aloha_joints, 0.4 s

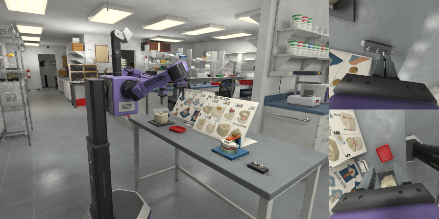R joints 134 56 64 115 80 112 107, 431 -220 262, 0 0 -100, -100 -1 0, 50. L joints 117 37 50 81 -40 -85 61, 585 257 122, 1 0 -100, -8 100 0, 8. Torso joints 775. Base. Camera -401 -1299 471, 53 82 -22, 84 -54 1
[2.037, 0.653, 0.865, 1.415, -0.700, -1.482, 1.065, 0.09, 2.340, 0.982, 1.119, 2.002, 1.391, 1.952, 1.860, 0.53, 0.775, 0.000, 0.000, 0.000]

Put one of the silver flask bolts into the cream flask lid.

[2.214, 0.485, 0.796, 1.576, -0.563, -1.419, 1.706, 0.00, 2.340, 0.982, 1.120, 2.003, 1.391, 1.951, 1.861, 0.53, 0.775, 0.000, 0.000, 0.000]
